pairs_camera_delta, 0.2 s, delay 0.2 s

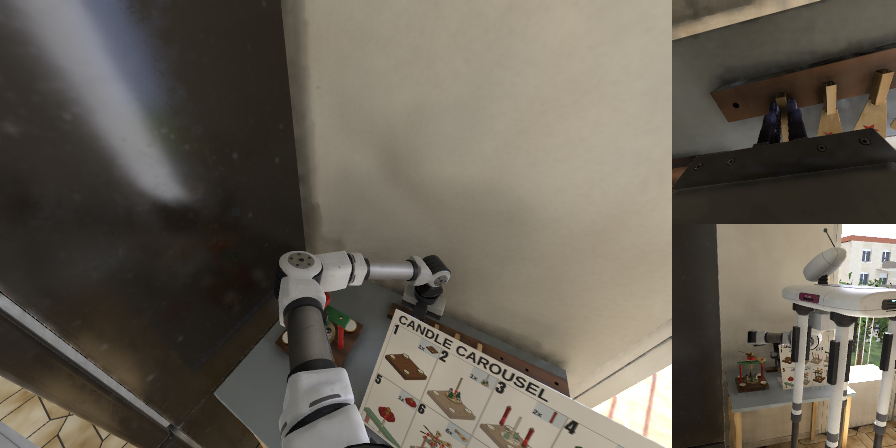R 256 306 745, 0 82 57, 86 29 -41, 11. Base. Camera 1484, 0 -81 -58

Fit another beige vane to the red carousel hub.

position x=-1 y=-44 z=-29 rotation rx=+0.0 ry=-1.2 rz=-0.9 grip=-11 | base forward=+0 left=+0 turn_left=+0.0
